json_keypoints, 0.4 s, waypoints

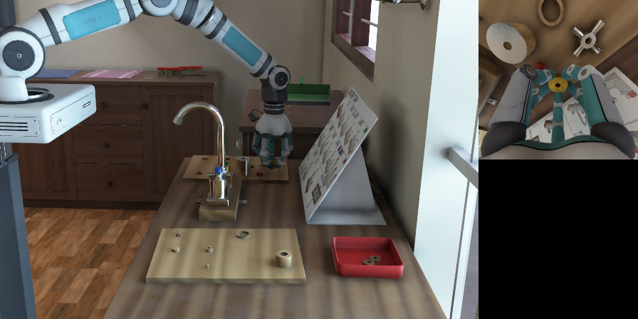R 645 337 853, 0 0 -100, 98 -18 0, 26, tips 0 -22 146, 21 -7 146, 12 16 146, -13 17 146, -20 -6 146. Base. Camera 678 -1242 1352, -8 95 -30, 100 8 0
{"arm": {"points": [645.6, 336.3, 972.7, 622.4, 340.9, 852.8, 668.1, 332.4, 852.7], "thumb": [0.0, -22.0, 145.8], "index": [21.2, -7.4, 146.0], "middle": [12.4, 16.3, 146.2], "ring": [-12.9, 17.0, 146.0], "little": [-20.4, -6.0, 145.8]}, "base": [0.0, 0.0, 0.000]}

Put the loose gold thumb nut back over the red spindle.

{"arm": {"points": [621.8, 313.1, 1009.5, 605.8, 311.6, 889.6, 637.3, 315.2, 889.5], "thumb": [0.0, -9.7, 139.7], "index": [4.2, -0.4, 137.0], "middle": [1.8, 2.2, 136.4], "ring": [-2.0, 2.5, 136.4], "little": [-4.4, -2.0, 136.8]}, "base": [0.2, 0.0, 0.000]}
